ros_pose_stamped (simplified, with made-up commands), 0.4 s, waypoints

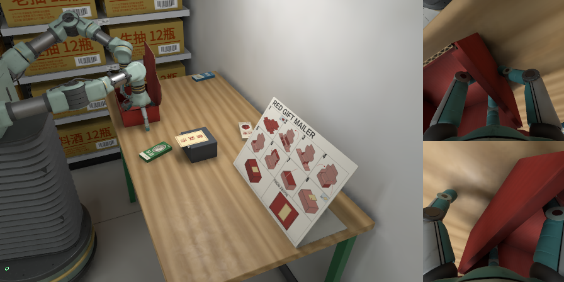R 615 58 14, 2 2 -100, -22 98 1, 140, tips 0 -76 146, 72 41 144, -64 38 147. L 557 274 28, 0 0 -100, -21 98 0, 5, tips 0 16 144, 5 -5 142, -6 -5 142. Base. Camera 680 -1291 828, 15 80 -58, 98 -18 0
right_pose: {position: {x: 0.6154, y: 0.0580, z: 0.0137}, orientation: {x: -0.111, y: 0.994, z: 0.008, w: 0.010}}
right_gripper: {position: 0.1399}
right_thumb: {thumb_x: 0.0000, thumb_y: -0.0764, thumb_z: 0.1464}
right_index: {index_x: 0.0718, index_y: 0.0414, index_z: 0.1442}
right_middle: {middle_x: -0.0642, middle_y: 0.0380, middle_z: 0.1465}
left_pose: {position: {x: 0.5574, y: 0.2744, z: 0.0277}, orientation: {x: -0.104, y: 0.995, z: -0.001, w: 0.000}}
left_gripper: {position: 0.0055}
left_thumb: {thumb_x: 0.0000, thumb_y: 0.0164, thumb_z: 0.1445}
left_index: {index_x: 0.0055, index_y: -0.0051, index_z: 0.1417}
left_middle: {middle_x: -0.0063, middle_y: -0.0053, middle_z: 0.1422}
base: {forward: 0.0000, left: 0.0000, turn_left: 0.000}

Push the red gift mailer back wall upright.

right_pose: {position: {x: 0.6151, y: 0.0568, z: -0.0075}, orientation: {x: -0.107, y: 0.994, z: -0.009, w: 0.004}}
right_gripper: {position: 0.1369}
right_thumb: {thumb_x: 0.0000, thumb_y: -0.0753, thumb_z: 0.1465}
right_index: {index_x: 0.0611, index_y: 0.0358, index_z: 0.1486}
right_middle: {middle_x: -0.0726, middle_y: 0.0370, middle_z: 0.1450}
left_pose: {position: {x: 0.5574, y: 0.2718, z: 0.0462}, orientation: {x: -0.105, y: 0.994, z: -0.002, w: -0.002}}
left_gripper: {position: 0.0099}
left_thumb: {thumb_x: 0.0000, thumb_y: 0.0203, thumb_z: 0.1443}
left_index: {index_x: 0.0107, index_y: -0.0079, index_z: 0.1417}
left_middle: {middle_x: -0.0113, middle_y: -0.0082, middle_z: 0.1423}
